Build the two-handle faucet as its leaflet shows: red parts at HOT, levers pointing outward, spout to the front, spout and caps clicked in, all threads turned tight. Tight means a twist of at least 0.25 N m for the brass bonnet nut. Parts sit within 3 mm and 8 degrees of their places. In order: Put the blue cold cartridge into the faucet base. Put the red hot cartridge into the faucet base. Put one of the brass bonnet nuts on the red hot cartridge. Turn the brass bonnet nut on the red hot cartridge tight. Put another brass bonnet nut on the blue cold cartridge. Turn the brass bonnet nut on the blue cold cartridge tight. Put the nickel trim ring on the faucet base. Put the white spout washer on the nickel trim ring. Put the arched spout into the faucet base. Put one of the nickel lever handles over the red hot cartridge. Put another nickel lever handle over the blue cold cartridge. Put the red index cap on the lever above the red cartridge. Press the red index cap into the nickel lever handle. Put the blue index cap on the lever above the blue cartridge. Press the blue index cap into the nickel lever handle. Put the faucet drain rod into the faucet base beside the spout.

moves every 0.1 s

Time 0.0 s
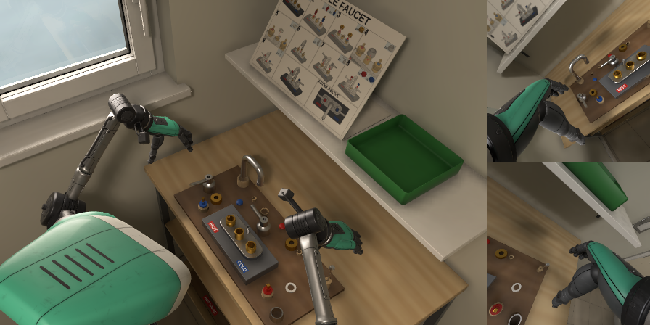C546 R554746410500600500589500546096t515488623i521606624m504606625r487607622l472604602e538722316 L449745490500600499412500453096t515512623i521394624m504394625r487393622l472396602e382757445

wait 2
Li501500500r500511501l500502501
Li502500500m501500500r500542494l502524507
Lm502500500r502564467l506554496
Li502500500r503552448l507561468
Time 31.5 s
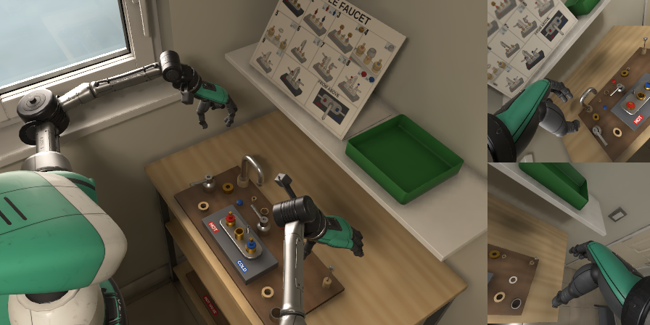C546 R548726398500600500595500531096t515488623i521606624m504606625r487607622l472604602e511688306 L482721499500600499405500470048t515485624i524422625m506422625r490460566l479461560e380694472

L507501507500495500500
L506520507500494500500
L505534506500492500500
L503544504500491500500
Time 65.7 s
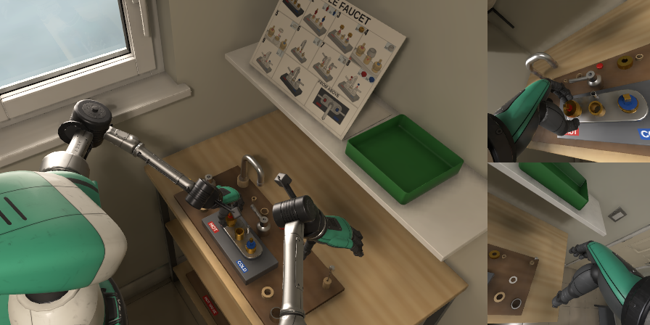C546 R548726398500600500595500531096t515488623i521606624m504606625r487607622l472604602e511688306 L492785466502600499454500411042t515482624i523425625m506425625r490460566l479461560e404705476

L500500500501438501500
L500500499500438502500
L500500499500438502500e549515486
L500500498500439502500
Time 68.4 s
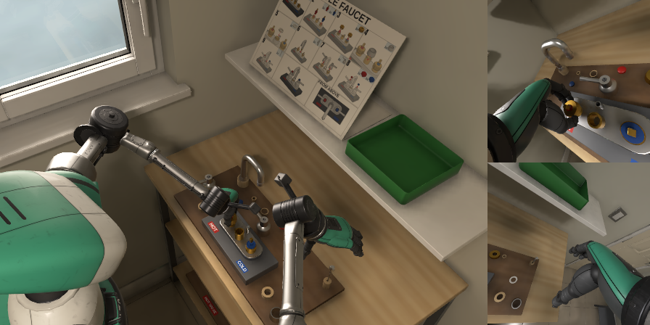C546 R548726399500600501595500531096t515488623i521606624m504606625r487607622l472604602e511688306 L492785466501600500482500402030t516476624i523430625m505431625r490460559l479460554e414709475

L500500499500557499500l500499498
L500500499500556499500
L499500499500553499500r499499499l500499498
L499500499499549500500
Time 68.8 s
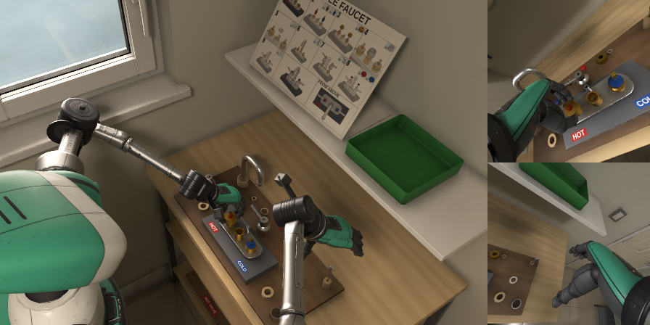C546 R548726399500600500595500531096t515488623i521606624m504606625r487607622l472604602e511688306 L492785466500600500412500452030t515475624i523429625m505430625r490458557l478458551e396704475

L500500499499543500500
L500500499499536499500t501485496i499510498r500499499
L500500499499532499500
L500500499499531500500
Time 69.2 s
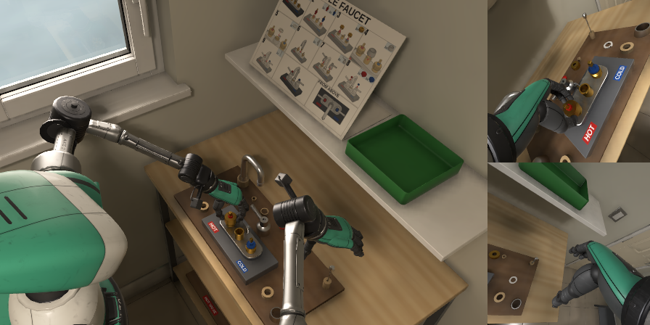C546 R548726399500600500595500531096t515488623i521606624m504606625r487607622l472604602e511688306 L492786466500600500400500502030t515475624i523429625m505430625r490457556l478458551e392702475

L500500500500530500500
L500500500500531500500
L500500500500531500500
L500500500500535500500e519503502
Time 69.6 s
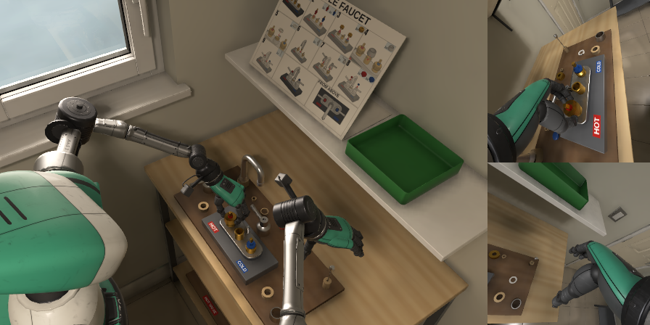C546 R548726398500600500595500531096t515488623i521606624m504606625r487607622l472604602e511688306 L492785466500600500410500544030t515475624i523429625m506430625r490457556l478458551e395703475

L500500499500543500500
L501500499500551500500
L500500499500555501500e545510498
L500500499500557501500
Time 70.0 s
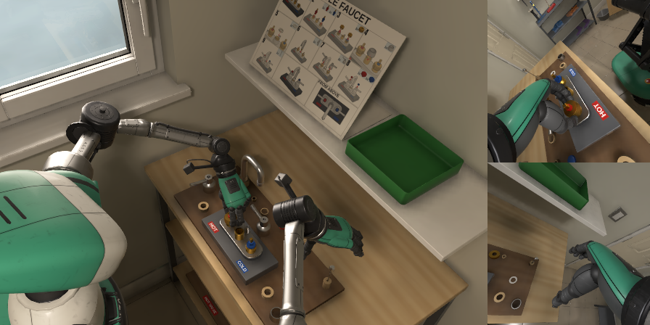C546 R548726399500600500595500531096t515488623i521606624m504606625r487607622l472604602e511687306 L493785466500600500462500593030t515475624i523429625m505431625r490457556l478458551e409706475

L500500499500557501500
L500500499500557500500e552506488
L500500499501557500500
L500499499501550501500
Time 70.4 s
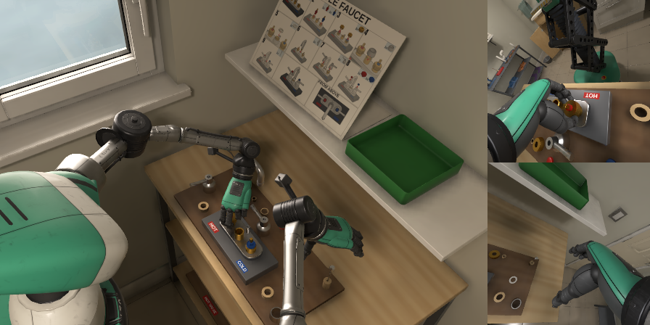C546 R548726399500600500595500531096t515488623i521606624m504606625r487607622l472604602e511688306 L493785465500600500541500591030t515476624i523430625m506431625r490457556l478458551e429709471

L499499499501530501500
L499499500
hold
hold
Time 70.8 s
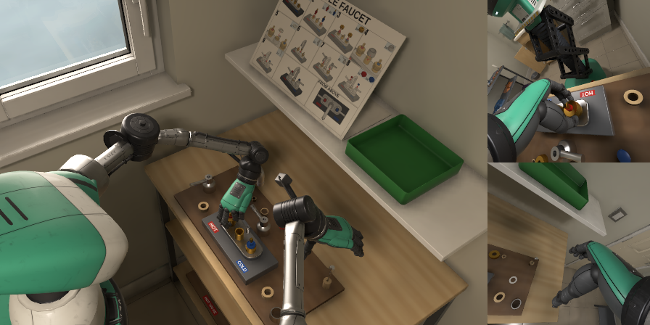C546 R548726399500600500595500531096t515488623i521606624m504606625r487607622l472604602e511688306 L493785465500600500556500583030t516476624i523430625m506432625r490457556l478458551e435709469

L499499500501498500500t500489498i500505499m500505499
L499499500501497500500t500497500i500501500m500501500
L499498500500495500500t500501500i500499500m500499500
L499497500500489500500t501501500i500498500m500499500
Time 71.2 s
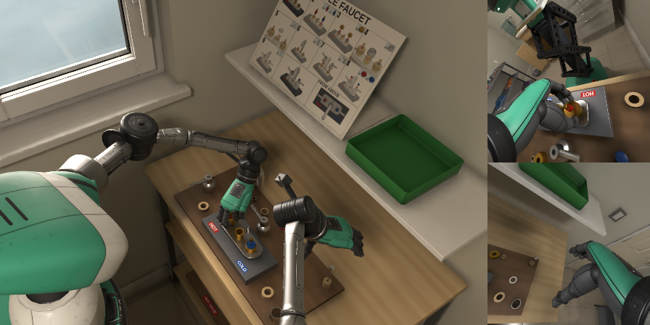C546 R548726398500600500595500531096t515488623i521606624m504606625r487607622l472604602e511688306 L493785465500600501551500586034t515478625i524429625m506430626r490457556l478458551e434709469

L500498500500471500500t501501500i500498500m500498500
L500500501500452500500t501502500i500497500m500497500e462495512
L498500501499441499500t500503500m500496500
L498499501499438499500
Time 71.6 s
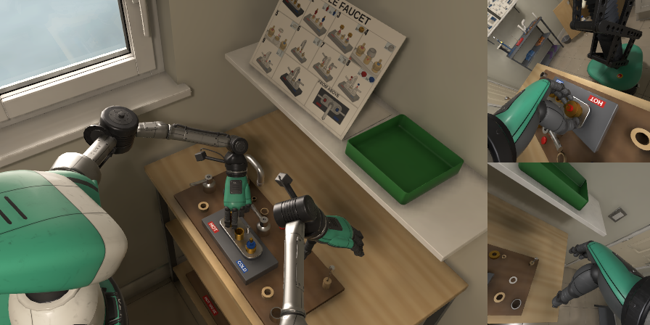C546 R548726399500600501595500531096t515488623i521606624m504606625r487607622l472604602e511687306 L493785465499600500486499599039t516480625i524426625m506427626r490457556l478458551e421708473

L498500501499438499500i500499500m500498500r500502503l500501501
L499499500500440499500r500502506l501502506
L500498499500448498500m501499500r500502506l500502504
L500499499500456498500r500500503
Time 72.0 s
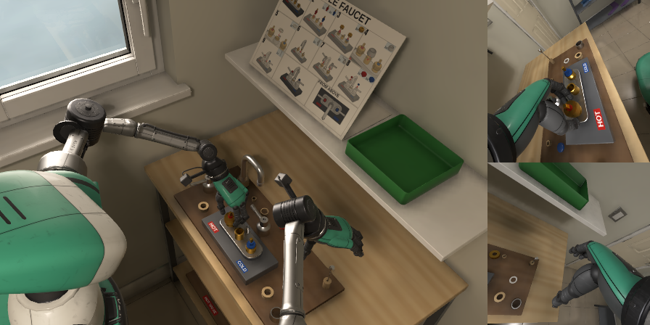C546 R548726398500600501595500531096t515488623i521606624m504606625r487607622l472604602e511687306 L492785466499600500419499559041t516481625i524425625m506425626r490460562l478460555e400704476

L500499500500461499500r500500502l501501503
L499499499499464499500r500500502l501501503
L500499498499467499500t499500500r500501503
L500499498499469499500r500500502l500500502
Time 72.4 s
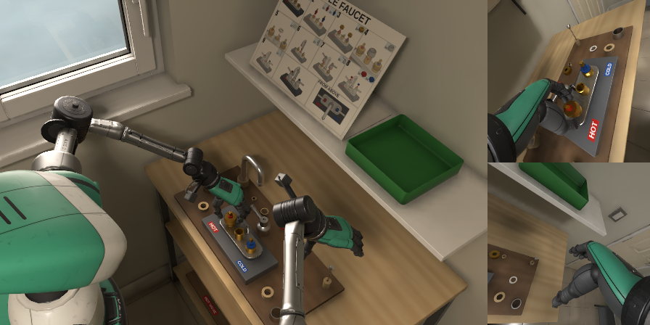C546 R548726398500600500595500531096t515488623i521606624m504606625r487607622l472604602e511687306 L492785466500600499401500513041t515482625i524425625m507425626r490460564l479461558e393702475

L500499499500469500500r500500502
L500500499500467500500
L500500499500464500500
L500499500500462500500l500500501
